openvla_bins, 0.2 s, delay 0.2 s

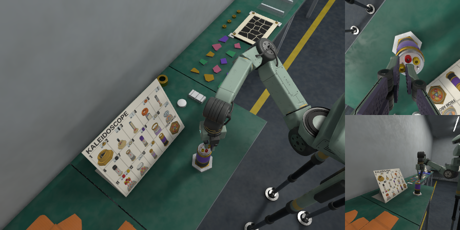R 143 115 984, 3 52 85, -100 9 -2, 9. Base. Camera 1088, -3 -52 -85

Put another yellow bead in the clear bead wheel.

127 129 130 128 128 128 17 128 128 128
